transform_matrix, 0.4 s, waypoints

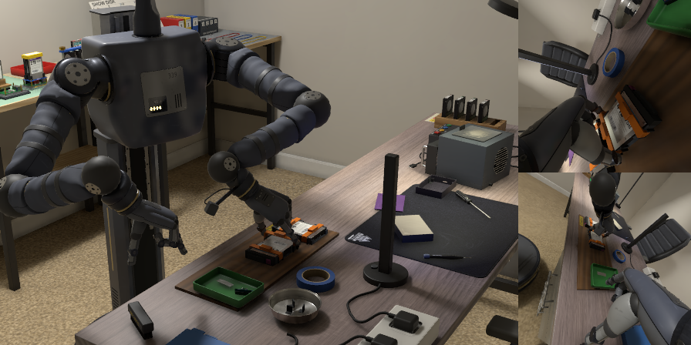R 527 -268 114, 1 0 -100, 23 97 0, 67, tips 15 -10 124, 15 100 126, 6 44 74, -10 40 66, -22 39 59. L 495 76 38, -16 44 -88, -94 -34 0, 53, tips 15 -1 125, 15 -93 127, 6 -45 62, -10 -43 56, -22 -42 51. Base. Camera 1704 -905 798, -74 57 -36, 61 79 -1
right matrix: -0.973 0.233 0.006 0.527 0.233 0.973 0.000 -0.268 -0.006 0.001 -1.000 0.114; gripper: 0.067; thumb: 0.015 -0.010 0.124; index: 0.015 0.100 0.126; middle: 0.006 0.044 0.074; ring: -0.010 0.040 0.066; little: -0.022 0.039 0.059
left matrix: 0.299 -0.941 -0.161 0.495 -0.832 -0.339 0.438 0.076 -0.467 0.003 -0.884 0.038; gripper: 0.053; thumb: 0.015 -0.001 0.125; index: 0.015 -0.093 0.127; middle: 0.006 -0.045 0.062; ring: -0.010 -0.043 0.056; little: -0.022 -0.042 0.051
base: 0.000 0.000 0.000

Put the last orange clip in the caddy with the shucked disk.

right matrix: -0.973 0.233 0.005 0.528 0.233 0.973 0.000 -0.267 -0.005 0.001 -1.000 0.114; index: 0.015 0.104 0.124; little: -0.021 0.040 0.059
left matrix: 0.293 -0.941 -0.167 0.495 -0.834 -0.337 0.437 0.077 -0.468 0.011 -0.884 0.038; gripper: 0.038; thumb: 0.019 -0.041 0.121; index: 0.018 -0.055 0.126; ring: -0.010 -0.044 0.055; little: -0.021 -0.041 0.051
